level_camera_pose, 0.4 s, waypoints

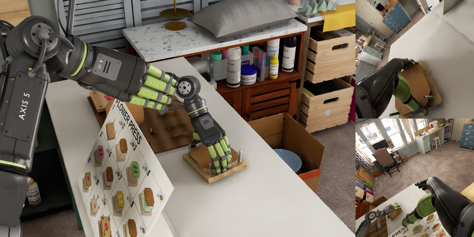R -78 392 756, 25 63 73, 91 11 -41, 96, tips 15 -12 123, 21 106 124, 4 106 125, -13 107 122, -28 104 102. L 57 842 1086, 4 100 2, -53 1 85, 96, tips 15 25 115, 22 -114 120, 4 -113 122, -13 -115 117, -28 -104 102. Base. Camera 870, -2 54 84, 100 4 0
R480598439525563573591511459096t500500500i500500500m500500500r500500500l500500500 L514710521504600502447501585096t500500500i500500500m500500500r500500500l500500500 B500500500

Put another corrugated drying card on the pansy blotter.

L514711522504600502446501584096t499504497i500495497m500495497r500495497l500495497
